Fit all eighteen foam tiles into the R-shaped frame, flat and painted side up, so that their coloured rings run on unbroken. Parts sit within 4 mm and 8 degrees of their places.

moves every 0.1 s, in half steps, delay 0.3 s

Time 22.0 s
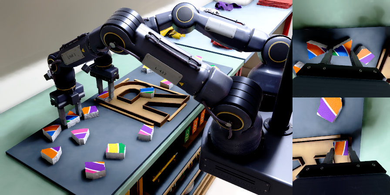C532 R457664511500600501417499556052e534586516 L430666471500600500566500575055e485568429

hold
R503476500 L503476500
R503456500500500500517 L503452500
R510454502500498500500e508486509 L511440501
R521472509499494498500e515484521 L523444502
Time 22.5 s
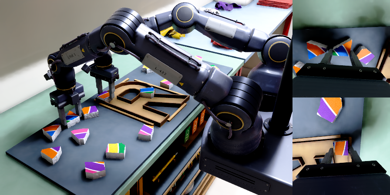C532 R457664511500600501417500556052e534586516 L430665471500600500566500575055e485568429

R546486527500486500500 L549458503499498498500
R573494540500478500500 L576472503500496500500
R594496549500472500500 L599486505500496500500
R603498554498468501500 L609494505500496500500
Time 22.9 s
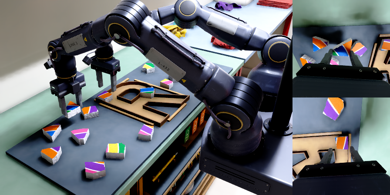C532 R460656513500600500416500554064e536582518 L433654471500600500566500576055e488561427

R609498557499468498500 L612498502499494498500
R609500557499468498500 L613498504499494498500
R608500556500466500500 L615498505500496500500e540464492
R606498557500466500500 L613498504500496500500
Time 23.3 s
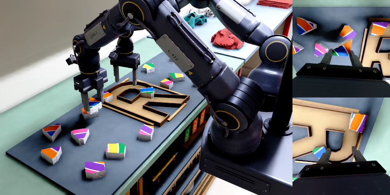C532 R480656524499600500406499534069e550568533 L454651472500600500563500578055e498549425

R609498557500466497500 L615498502500496500500
R609500557500468497500 L615500502500496500500
R606504557500468500500e587482534 L613504504499494498500
R605510555500468500500 L610510503
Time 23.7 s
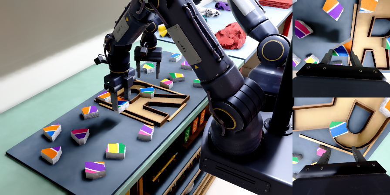C532 R503656536499600500400499509069e568558544 L479651473500600500560500580055e507540423

R588518546500472500500 L593516502502496499500
R571522537500478500500 L577520501502496499500
R543518523500486500500 L547518500
R523514512 L523516499
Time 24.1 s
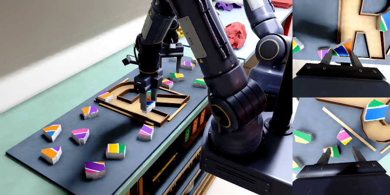C532 R526658548499600500401499485069e587553551 L503653474500600500557501582055e517535424

R507506502500498497500 L507508499
hold
R500498497
hold
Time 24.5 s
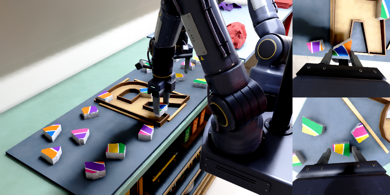C532 R534662553499600500403499476069e595553553 L511657474500600500556500583055e520534428

hold
hold
R500500497 L500500497
R499500496 L499500496
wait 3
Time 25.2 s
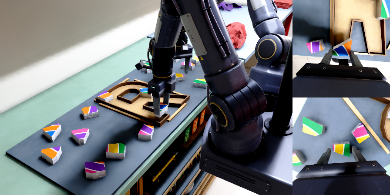C532 R534662553500600500403500476069e594553553 L512657474500600500556500583055e520535429

R500500497 L502502499
R500502497 L500506497
R500506497 L502510496
R500508497501498502500 L502510496
R502508499 L502510499
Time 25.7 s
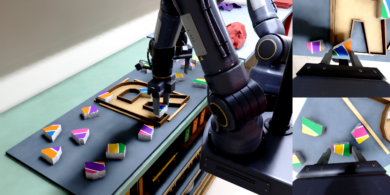C532 R534662553500600500403500476069e594553553 L511657474500600500556500583055e520535429

R502508499500500500500 L502510499
R500510500 L502508499
R499506498 L500508497
R500502497 L500508497
